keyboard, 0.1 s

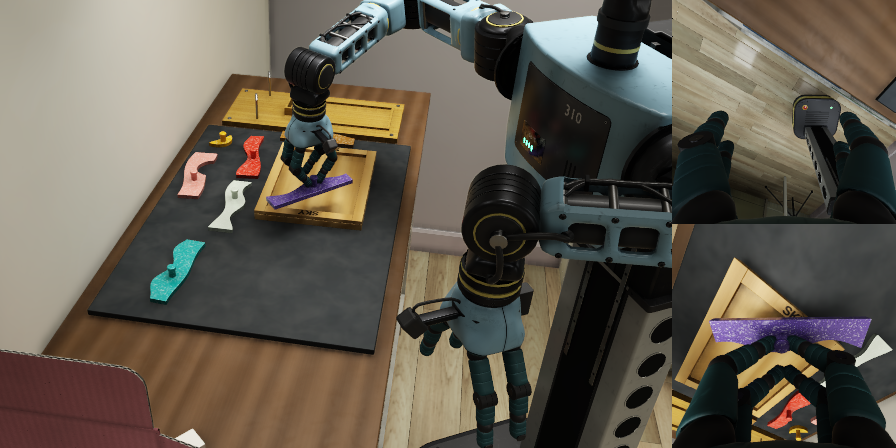R -35 755 1210, -2 100 8, -86 3 -51, 7, tips 19 -14 130, 19 9 131, -19 5 130, -19 -5 130. L 157 594 540, 0 100 0, -34 0 94, 112, tips 19 66 131, 19 -66 131, -19 -66 131, -19 66 131. Base. Camera 858, 1 58 81, 100 -2 0

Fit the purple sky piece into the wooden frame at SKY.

R> d4 f1 w4 e8 x7
